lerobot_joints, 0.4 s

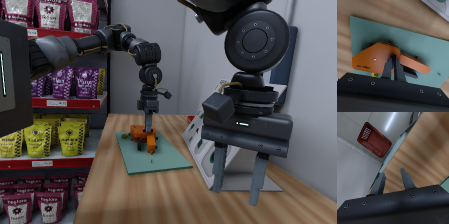R joints 114 4 -120 67 -73 32 93, 619 -111 116, 0 0 -100, -86 51 0, 42. L joints 126 51 -132 120 -68 12 -7, 444 376 60, 0 0 -100, 33 -94 0, 8. Torso joints 625. Base. Camera 503 -383 281, 2 98 -19, 100 -1 7
{"right_j1.pos": 113.7, "right_j2.pos": 4.1, "right_j3.pos": -119.5, "right_j4.pos": 67.5, "right_j5.pos": -73.4, "right_j6.pos": 32.5, "right_j7.pos": 92.8, "right_grip.pos": 38, "left_j1.pos": 125.5, "left_j2.pos": 51.1, "left_j3.pos": -131.9, "left_j4.pos": 120.3, "left_j5.pos": -68.3, "left_j6.pos": 12.1, "left_j7.pos": -7.2, "left_grip.pos": 8, "t1.pos": 624.8, "forward.pos": 0.0, "left.pos": 0.0, "turn_left.pos": 0.0}

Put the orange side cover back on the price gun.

{"right_j1.pos": 113.8, "right_j2.pos": 4.1, "right_j3.pos": -119.5, "right_j4.pos": 67.5, "right_j5.pos": -73.4, "right_j6.pos": 32.5, "right_j7.pos": 92.8, "right_grip.pos": 38, "left_j1.pos": 122.5, "left_j2.pos": 52.1, "left_j3.pos": -128.5, "left_j4.pos": 120.1, "left_j5.pos": -70.2, "left_j6.pos": 10.8, "left_j7.pos": -7.5, "left_grip.pos": 5, "t1.pos": 624.4, "forward.pos": 0.0, "left.pos": 0.0, "turn_left.pos": 0.0}
